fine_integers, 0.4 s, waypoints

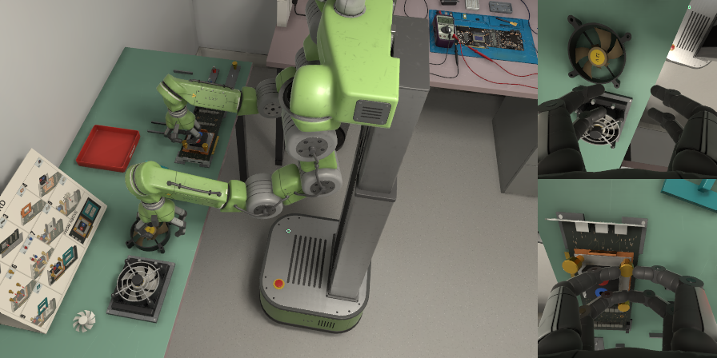R 520 -97 42, 1 -7 -100, 100 9 0, 14, tips 19 -15 131, 18 15 130, -18 7 130, -18 -5 130. L 458 298 115, 0 0 -100, -97 -24 0, 61, tips 18 38 141, 18 -38 140, -18 -39 140, -18 39 140. Base. Camera 43 892 1295, 11 -57 -82, -98 -18 0
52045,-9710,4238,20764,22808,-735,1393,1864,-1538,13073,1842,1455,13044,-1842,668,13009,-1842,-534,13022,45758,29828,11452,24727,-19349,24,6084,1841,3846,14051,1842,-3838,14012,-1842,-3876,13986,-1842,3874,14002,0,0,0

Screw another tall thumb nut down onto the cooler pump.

51156,-9608,4115,25987,16879,-917,0,1863,-1143,12927,1842,841,12819,-1842,223,12812,-1842,-143,12810,45772,29817,11447,24728,-19349,16,6125,1841,3858,14050,1842,-3844,14020,-1842,-3874,13966,-1842,3904,14007,-8,-6,-1
